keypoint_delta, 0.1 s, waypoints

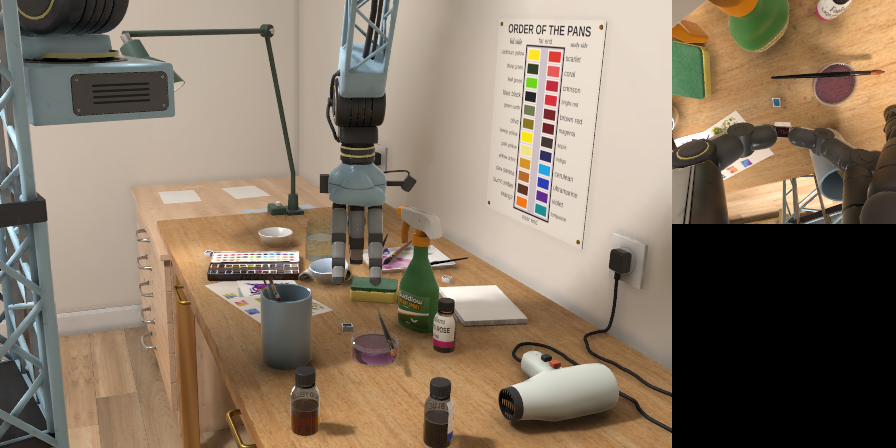R 41 419 1247, 0 100 1, -1 1 -100, 11, tips 0 -20 158, 30 115 165, 0 15 161, -30 116 164. Base. Camera 566, 0 27 96, 100 -1 0

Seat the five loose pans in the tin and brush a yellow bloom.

R486487561499499490500499512t500501499i500500500m500498498r500500500 B501500500
